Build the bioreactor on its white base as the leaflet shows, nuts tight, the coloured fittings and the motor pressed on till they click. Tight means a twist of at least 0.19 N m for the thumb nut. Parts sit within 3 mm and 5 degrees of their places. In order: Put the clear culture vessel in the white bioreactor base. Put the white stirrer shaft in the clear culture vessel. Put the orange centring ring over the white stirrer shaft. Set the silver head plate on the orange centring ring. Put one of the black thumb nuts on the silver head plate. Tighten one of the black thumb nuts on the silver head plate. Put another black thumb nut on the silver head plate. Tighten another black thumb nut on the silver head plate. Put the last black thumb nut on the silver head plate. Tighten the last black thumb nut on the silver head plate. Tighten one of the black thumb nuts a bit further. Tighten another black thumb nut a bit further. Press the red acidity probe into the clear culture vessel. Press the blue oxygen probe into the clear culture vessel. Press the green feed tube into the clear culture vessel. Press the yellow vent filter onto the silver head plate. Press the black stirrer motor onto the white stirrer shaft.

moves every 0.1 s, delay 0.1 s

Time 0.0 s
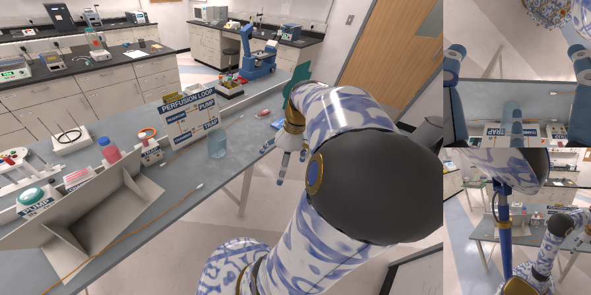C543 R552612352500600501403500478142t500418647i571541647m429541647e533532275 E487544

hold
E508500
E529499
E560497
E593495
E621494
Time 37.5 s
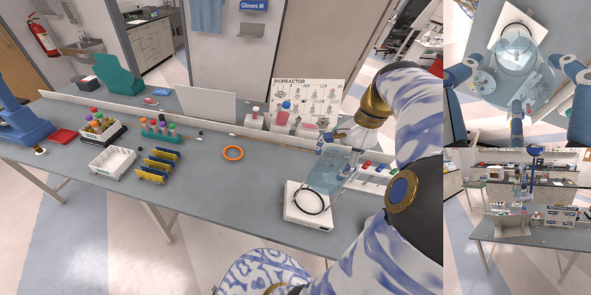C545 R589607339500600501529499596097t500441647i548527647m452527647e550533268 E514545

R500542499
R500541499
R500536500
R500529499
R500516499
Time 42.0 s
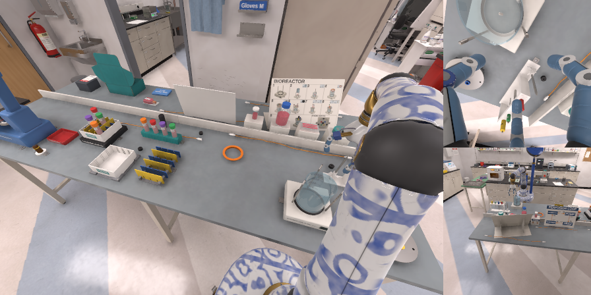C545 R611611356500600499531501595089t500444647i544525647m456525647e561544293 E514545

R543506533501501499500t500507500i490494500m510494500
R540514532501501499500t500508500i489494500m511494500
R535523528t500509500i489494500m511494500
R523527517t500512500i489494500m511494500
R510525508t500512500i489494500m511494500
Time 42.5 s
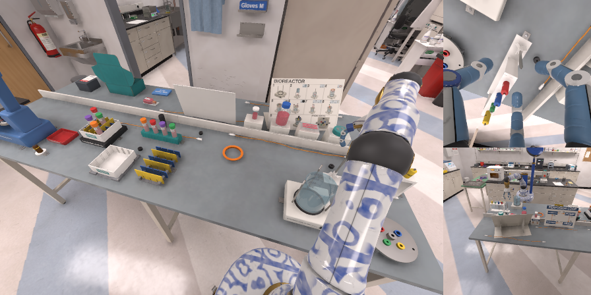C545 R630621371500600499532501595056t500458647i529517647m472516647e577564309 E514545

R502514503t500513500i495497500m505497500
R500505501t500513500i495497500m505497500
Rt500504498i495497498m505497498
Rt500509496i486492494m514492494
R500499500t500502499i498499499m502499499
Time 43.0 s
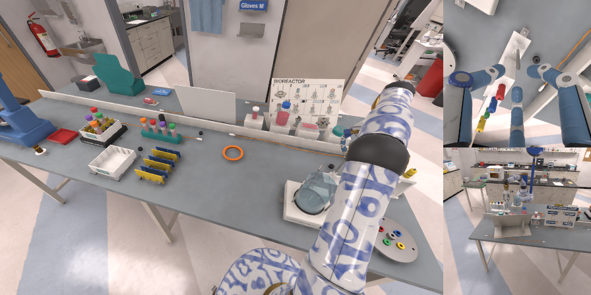C545 R631624372500600500532500595029t500473645i518510645m483510645e578565310 E514545

Rt500509498i493496497m507496497
R500501500t500497502i504502503m496502503
R499510501500501500500t500501502
R499520502t500501502
R499525501t500500501i500500501m500501500
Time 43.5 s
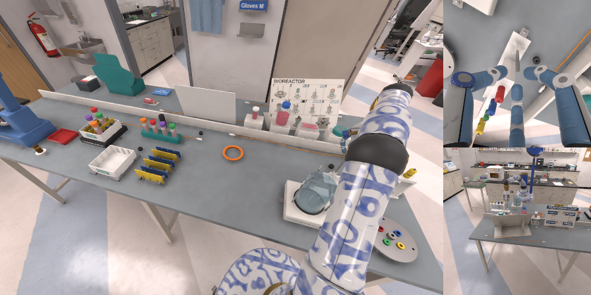C545 R631629372500600500532500595026t500477647i518510646m483510646e577565311 E514545

R500523500t500505498i493496497m507496497
R500514500t500501500i501500500m499501500
Ri502501501
R500500499
Rm498501501
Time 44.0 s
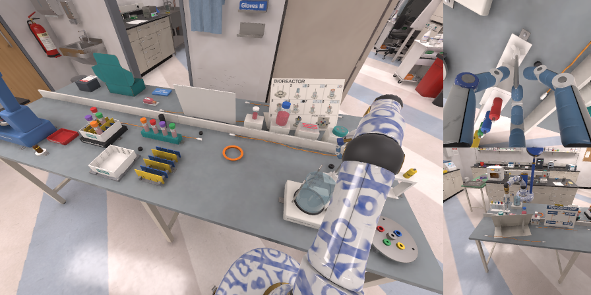C545 R631635372500600500532500595025t500479647i517510647m483510646e577566311 E514545

Rt500503500i498499500m501499501
Rt500505500i495498500m503498500
Rt500505500m504497500
Rt500505500i495497500m505497500
Rt500505500i495497500m504498500
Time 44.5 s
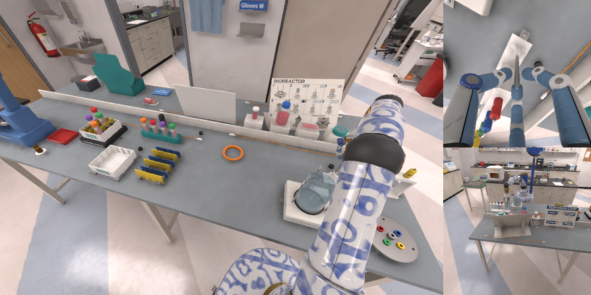C545 R631635372500600500532500595014t500485647i512507647m486508647e577566311 E514545

Rt500505500i495497500m505498500
R500500500t500505500i495497500m505497500
Rt500505500i495497500m505497500
Rt500500499i499499500m505497500
Rt500505497i493496495m506496496
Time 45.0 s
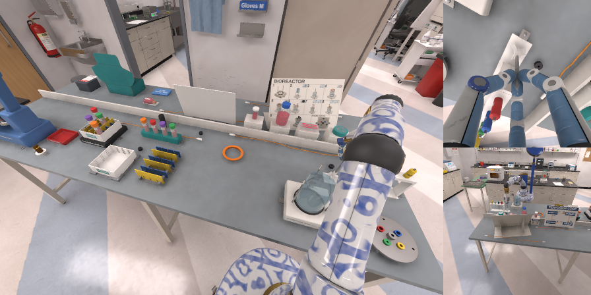C545 R631635372500600500532500595005t500489647i509505648m491505648e577566311 E514545

Rt500513493i483490488m515491489
Rt500520489i476486482m522488483
Rt500516491i481489486m518490487
Ri481489487
hold
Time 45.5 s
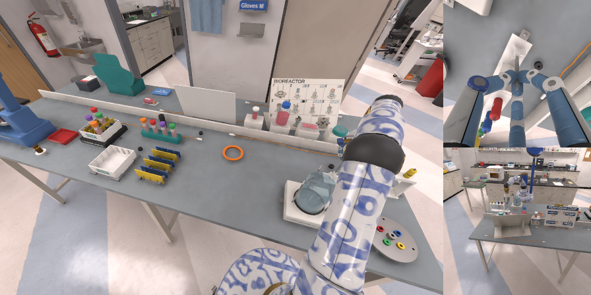C545 R631635372500600500532500595002t500491646i507505646m492505646e577566311 E514545

hold
R500488500500499500500
R500476500
R500470500500499500500
R500468500
R499468499500498501500t500517490i480487485m520488485
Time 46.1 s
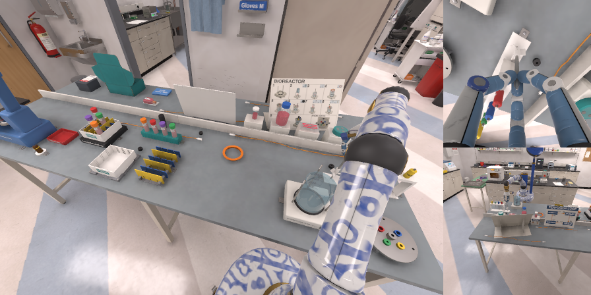C545 R631625372500600500531500595002t500491646i507505646m492505646e578565310 E514545

R497467497t500519489i477485482m522486483
R491465493499498500500t500520487i475484479m524485480
R485462488499498500500i475484480
R479460484500498500500
R476459481500498501500
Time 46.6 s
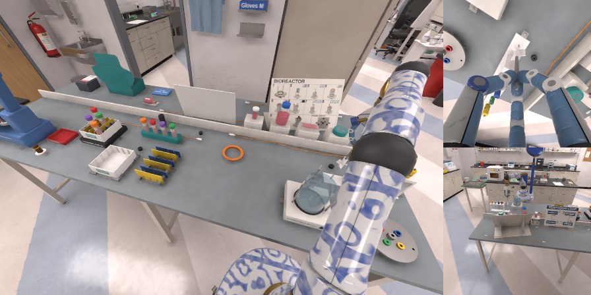C545 R626606368500600500528500596001t500491646i507504646m492505646e575558305 E514545

R475459479499497501500
R474459479499497501500
R471463477499498500500
R468468474499498500500
R464477471499497501500
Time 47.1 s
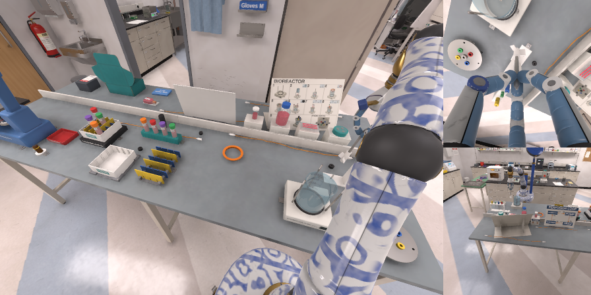C545 R609583355500600500523500597001t500491646i507504646m492505646e563544292 E514545

R462487469499497501500
R460498468499497501500
R462508469
R473526478499499501500
R486542489
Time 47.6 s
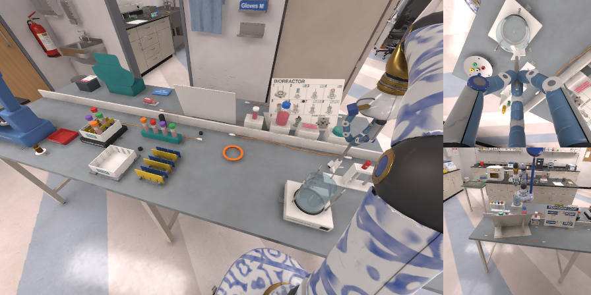C545 R591584340499600500519500598001t500491646i507504646m492505646e551534270 E514545

R495549496
R498549498
R499541499
R500530500
R500516500
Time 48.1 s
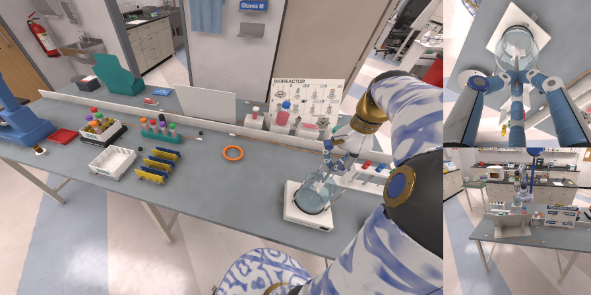C545 R589608338498600499519502598001t500491646i507504646m492505646e551534269 E514545

R500505499
Rt500518490i479486484m521486484
Rt500514492i483488488m517489488
hold
Rt500515492
